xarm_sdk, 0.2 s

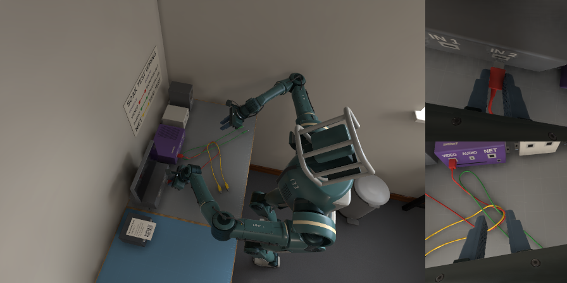R 456 -278 183, 61 11 -79, 18 -98 0, 26. L 652 34 50, 57 -1 -82, 0 -100 1, 19. Base. Camera 373 539 1271, 9 -54 -84, -98 -21 4
right.set_servo_cartesian([455.9, -278.4, 183.4, 180.0, -38.0, 10.1])
right.set_gripper_position(204)
left.set_servo_cartesian([651.9, 34.0, 49.9, 179.3, -34.5, 0.4])
left.set_gripper_position(146)
base.move(0.0, 0.0, 0.0)

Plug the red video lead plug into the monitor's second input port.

right.set_servo_cartesian([455.9, -278.4, 183.3, 180.0, -38.0, 10.1])
left.set_servo_cartesian([661.6, 33.7, 49.8, 179.3, -34.6, 0.4])
left.set_gripper_position(3)
